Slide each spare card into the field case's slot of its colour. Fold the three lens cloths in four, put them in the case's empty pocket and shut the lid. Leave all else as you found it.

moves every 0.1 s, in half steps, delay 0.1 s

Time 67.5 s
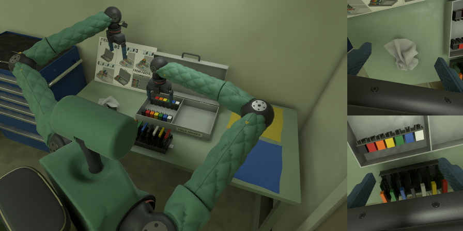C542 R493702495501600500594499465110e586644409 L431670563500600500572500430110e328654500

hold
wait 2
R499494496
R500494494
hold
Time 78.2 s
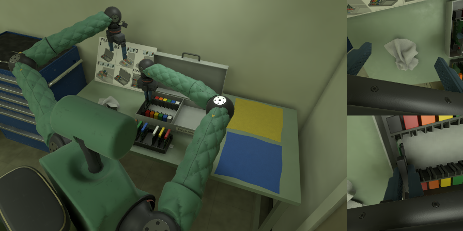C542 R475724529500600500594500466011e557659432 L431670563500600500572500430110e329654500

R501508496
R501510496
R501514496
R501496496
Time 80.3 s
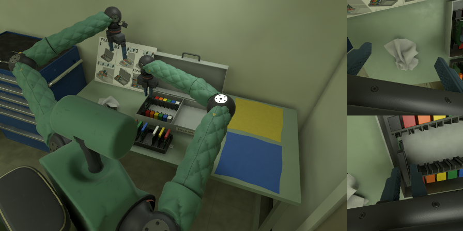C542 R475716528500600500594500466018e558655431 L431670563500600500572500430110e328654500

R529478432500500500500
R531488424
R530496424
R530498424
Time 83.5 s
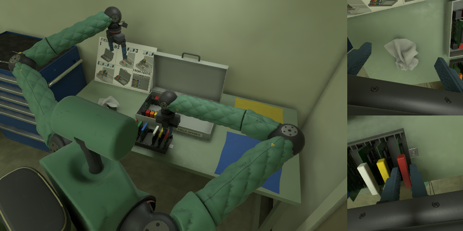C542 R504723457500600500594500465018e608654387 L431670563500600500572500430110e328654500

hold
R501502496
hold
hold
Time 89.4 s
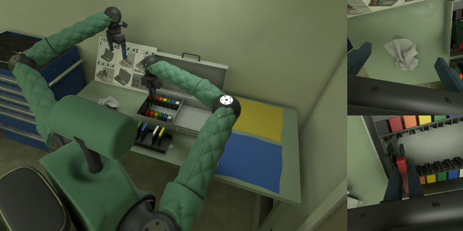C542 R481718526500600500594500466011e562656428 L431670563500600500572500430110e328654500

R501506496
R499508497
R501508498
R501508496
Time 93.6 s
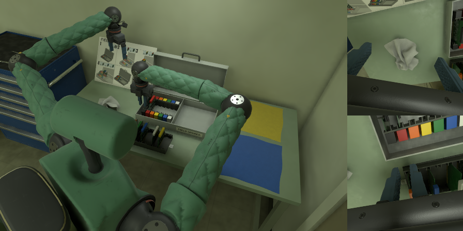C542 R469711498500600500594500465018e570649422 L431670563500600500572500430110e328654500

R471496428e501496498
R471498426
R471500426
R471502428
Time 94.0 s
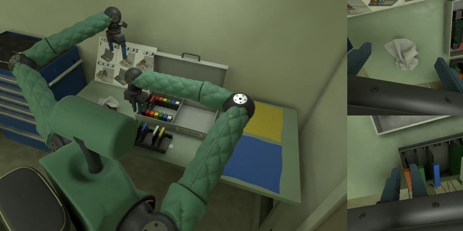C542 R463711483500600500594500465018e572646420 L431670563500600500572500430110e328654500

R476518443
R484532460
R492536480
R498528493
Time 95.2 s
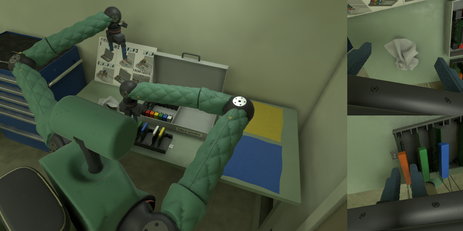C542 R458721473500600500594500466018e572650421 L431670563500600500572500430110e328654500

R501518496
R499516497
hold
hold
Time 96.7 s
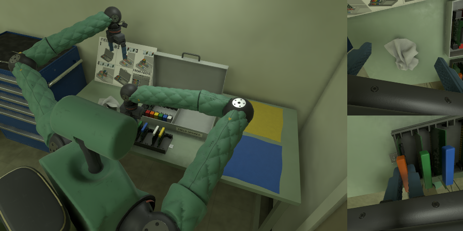C542 R458725473500600500594500466011e573653421 L431670563500600500572500430110e328654500

hold
R501482496
R501466496
R501450496e492474499
R501440498
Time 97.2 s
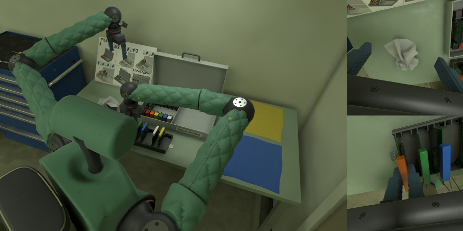C542 R458721473499600500594501466011e573652421 L431670563500600500572500430110e328654500

R501428498
R499426497
R502424501
R507428509
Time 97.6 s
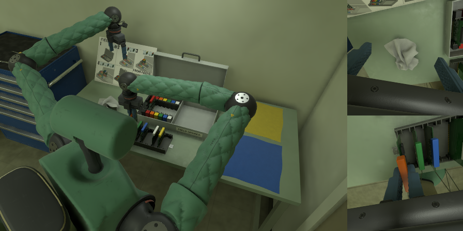C542 R459707473500600500594500466011e572644419 L431670563500600500572500430110e328654500

R518444528
R526466546
R533482556
R536492560
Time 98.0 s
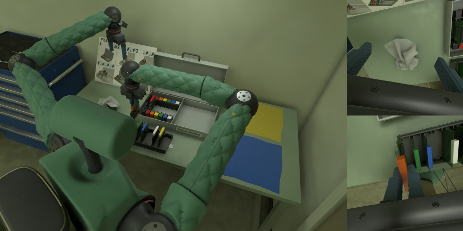C542 R463698480500600500594500466011e572640418 L431670563500600500572500430110e328654500

R537496562
R535498562e488508510
R534498559e485506512
R536496560e486514514
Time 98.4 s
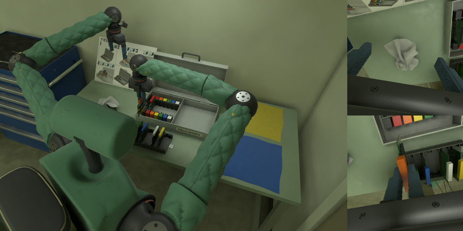C542 R470698494500600500594500466011e572642418 L431670563500600500572500430110e328654500

R535496562
R535496562
R535498562
R536498560
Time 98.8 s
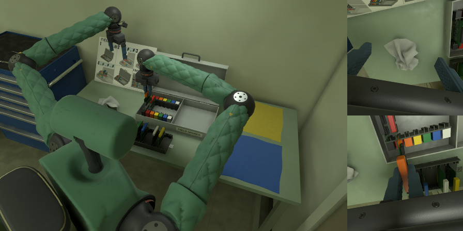C542 R478698507500600500594500466011e571644420 L431670563500600500572500430110e328654500

R536498560
R536502560
R529520551
R523538538
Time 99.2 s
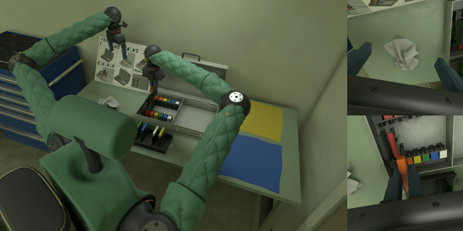C542 R485699520500600500594500466011e568646423 L431670563500600500572500430110e328654500

R514550520
R506550506
R501540498
R499530496
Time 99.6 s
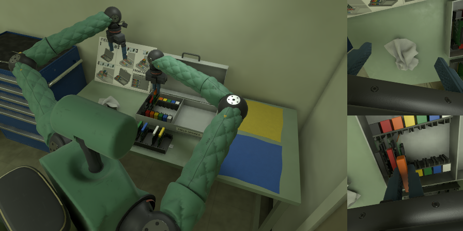C542 R487709524500600500594500466011e567652425 L431670563500600500572500430110e328654500

R499514496
hold
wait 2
R499498497
R499502497
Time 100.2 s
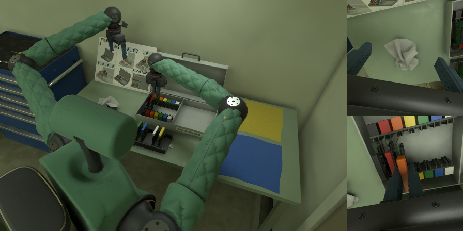C542 R487712524500600500594500466011e568654425 L431670563500600500572500430110e328654500

R499508497
R501508496
R501508496
R501506496
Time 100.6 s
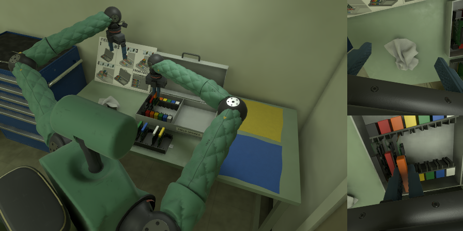C542 R487714524500600500594500466011e568655425 L431670563500600500572500430110e328654500

R499508497
R499508497
R499508497
R501508496
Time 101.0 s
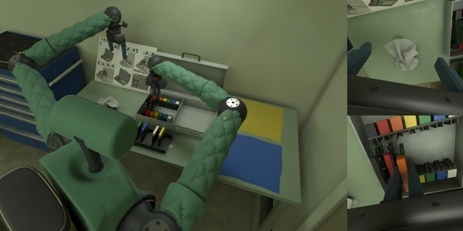C542 R487716524500600500594500466011e568656425 L431670563500600500572500430110e328654500

R501508496500502500500
R499508496
R499508497
R499508497
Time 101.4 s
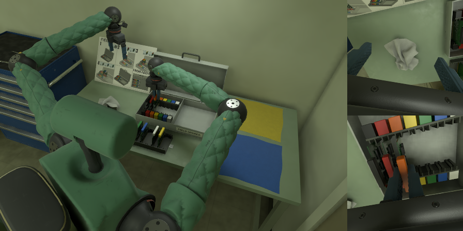C542 R487719524500600500594500465011e568658425 L431670563500600500572500430110e328654500

R499508497
R499508497
R499508497
R499508496
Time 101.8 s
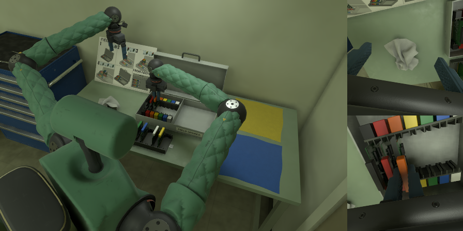C542 R487721524500600500594500465011e568659426 L431670563500600500572500430110e328654500

R499506496
R501506496
R501508498
R501508498
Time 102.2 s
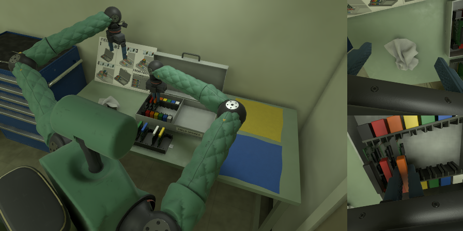C542 R487723524500600500594500465011e568660426 L431670563500600500572500430110e328654500

R501508498
R499508496
R499508496
R499512496
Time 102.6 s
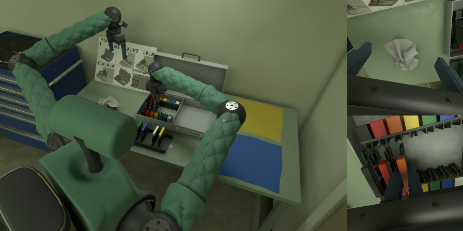C542 R487725524500600500594500465011e568661426 L431670563500600500572500430110e328654500

R501496496
hold
hold
hold
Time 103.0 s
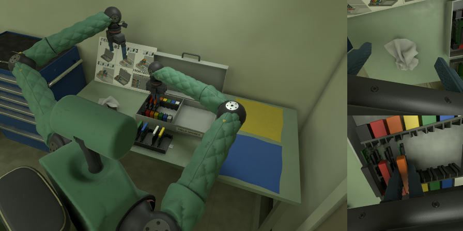C542 R487725524500600500594500465011e568661426 L431670563500600500572500430110e328654500

hold
hold
R499496496501500498510
R499496496501500498507
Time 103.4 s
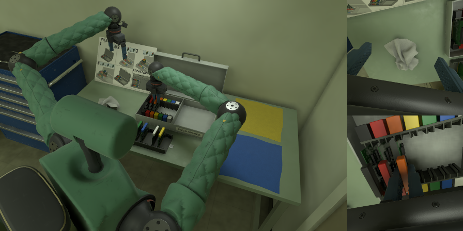C542 R487725524500600500594500466011e568661426 L431670563500600500572500430110e328654500

hold
R501498498
hold
hold
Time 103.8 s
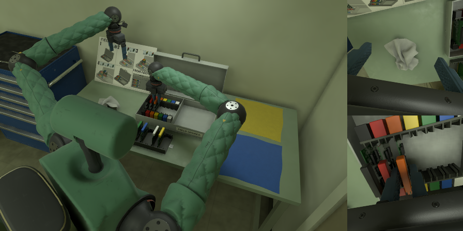C542 R487725524500600500594500466018e568661426 L431670563500600500572500430110e328654500

hold
R499480496
R499464496
R499446496
R501438490
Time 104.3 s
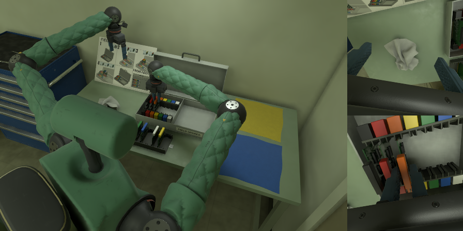C542 R487722524500600500594500466018e568659426 L431670563500600500572500430110e328654500

R504442470499500502500
R508456448
R512474432
R511488423
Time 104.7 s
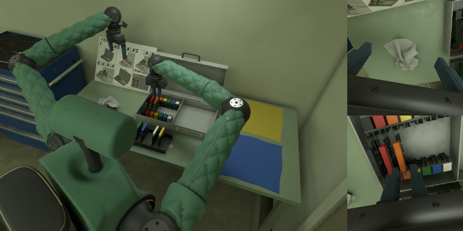C542 R488712519500600500594500466018e572654422 L431670563500600500572500430110e328654500

R511498421
R509498421
R509498422
R509496421
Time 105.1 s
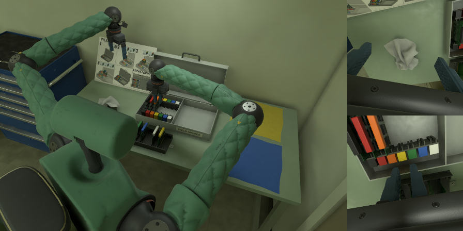C542 R490711503500600500594500466018e581652415 L431670563500600500572500430110e328654500

R512496419
R512496419e535496468
R511498421
R511498423
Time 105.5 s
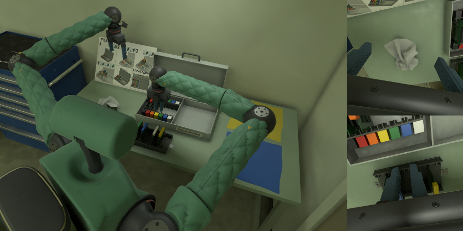C542 R492711488500600500594500466018e590651407 L431670563500600500572500430110e328654500

R511498423
R511496421
R511498421
R513504424
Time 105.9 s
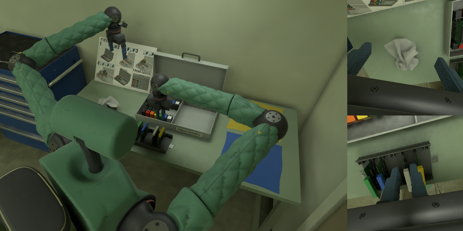C542 R494711472500600500594500466018e597650399 L431670563500600500572500430110e328654500

R508518441
R505532462e512520491
R500536481e506520500
R501530492
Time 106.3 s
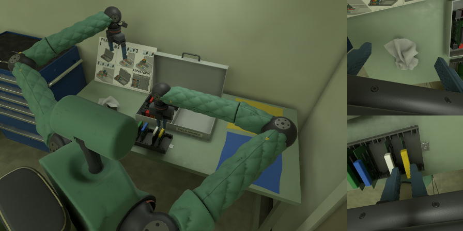C542 R496714460500600500594500466018e603651393 L431670563500600500572500430110e328654500

R501516498
hold
hold
hold
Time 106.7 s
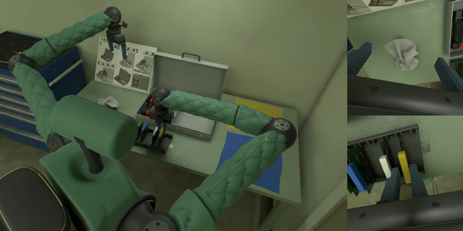C542 R496719460500600500594500466018e603653393 L431670563500600500572500430110e328654500

R499506496
R499514496
R499518496
R501518498
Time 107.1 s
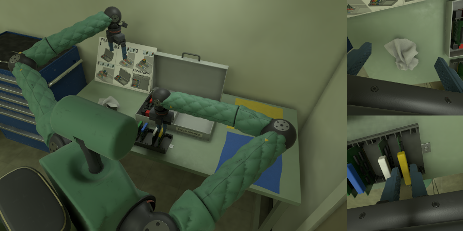C542 R496721459500600500594500466018e603654393 L431670563500600500572500430110e328654500

R501518498
R501516498
R499510496
hold
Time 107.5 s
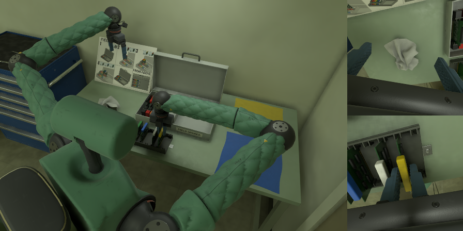C542 R496725459500600500594500466018e603657394 L431670563500600500572500430110e328654500

hold
hold
R501496498502500501482
hold
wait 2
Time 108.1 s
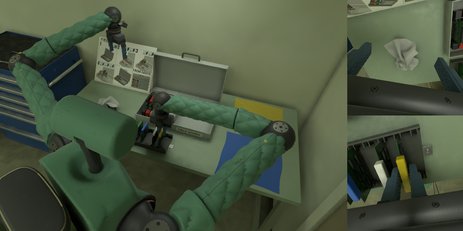C542 R496725459500600500594501466012e604657394 L431670563500600500572500430110e328654500

hold
hold
R501482496
R501466496
R501446496499500497500
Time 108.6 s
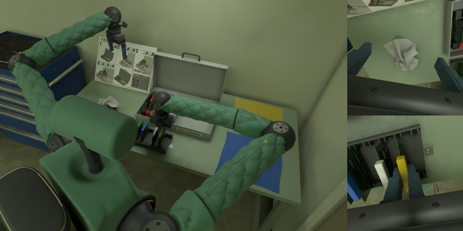C542 R496725459499600501594501466011e604657393 L431670563500600500572500430110e328654500

R501436496
R501426498e489458500
R498424499
R498422506
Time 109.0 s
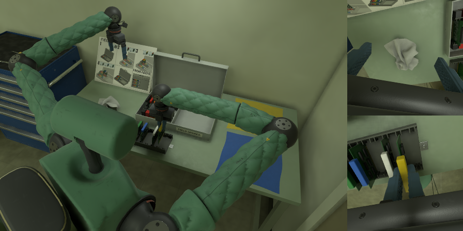C542 R496713459500600500594500466011e603650392 L431670563500600500572500430110e328654500

R499430515
R499448538
R498470559
R496488571
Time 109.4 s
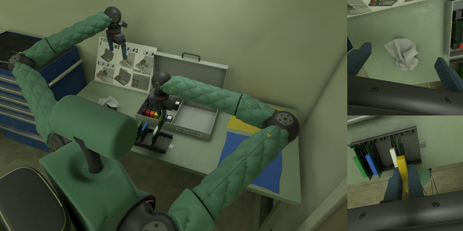C542 R496699463500600500594500466011e601643393 L431670563500600500572500430110e328654500

R494494575501500498500
R495498573e461504543
R495498573
R496496571
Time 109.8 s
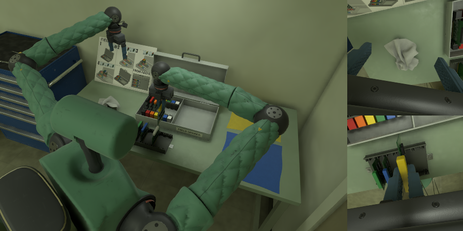C542 R495698479501600499594499466011e594643400 L431670563500600500572500430110e328654500

R497496573
R497496573
R497498573
R495498573
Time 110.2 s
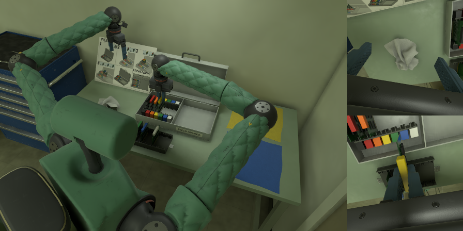C542 R495698495501600499594499466011e587644408 L431670563500600500572500430110e328654500

R495498573
R496496571
R498500571
R497518563
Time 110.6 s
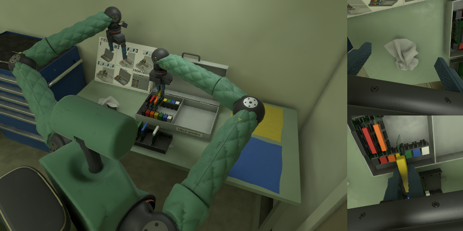C542 R494698510501600499594499466011e578646416 L431670563500600500572500430110e328654500

R497536550
R499548527
R499552508
R501544498
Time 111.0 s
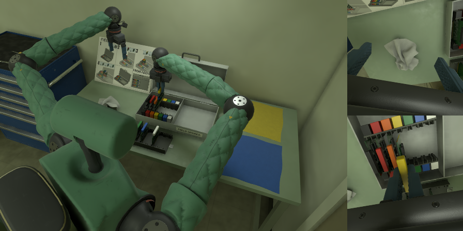C542 R493705521501600499594499466011e572651421 L431670563500600500572500430110e328654500

R501530496e490518511
R499516496e488510510
Re488510510
hold
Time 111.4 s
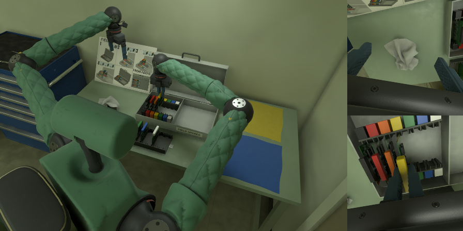C542 R494712522501600500594499466011e572653422 L431670563500600500572500430110e328654500

hold
hold
R501500498
R501504498
R501508498
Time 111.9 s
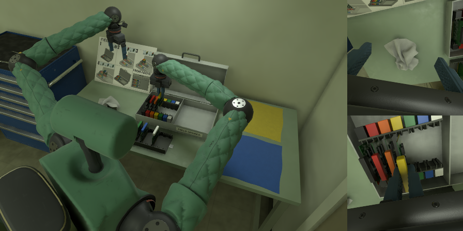C542 R494713522501600500594499466011e572654422 L431670563500600500572500430110e328654500

R501508496
R499508496
R499508496
R501508498
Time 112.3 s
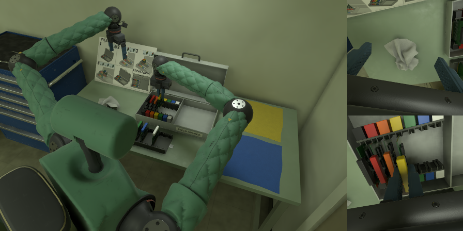C542 R494715522501600500594499466011e572655422 L431670563500600500572500430110e328654500

R501508498
R501506498
R499506496
R499508496
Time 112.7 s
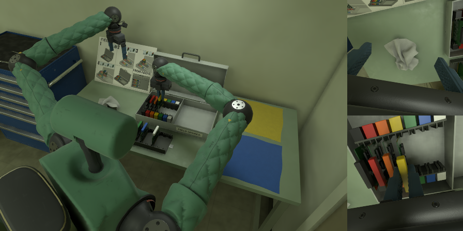C542 R494717522501600500594499466011e573656422 L431670563500600500572500430110e328654500

R501508496
R501508498
R501508498
R499508496
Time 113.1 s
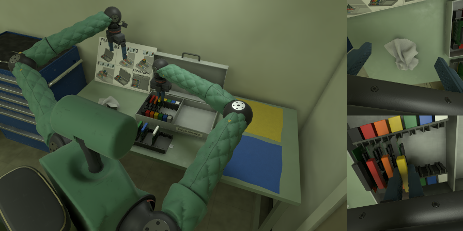C542 R494720522500600500594500466011e573658422 L431670563500600500572500430110e328654500

R499508496
R501508496
R501508498
R501508498
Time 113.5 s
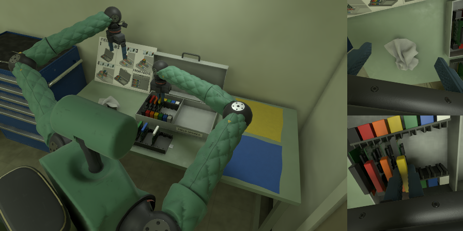C542 R494722522501600500594499466011e573659423 L431670563500600500572500430110e328654500

R501508498500500500500
R501508496
R501508496
R501506496
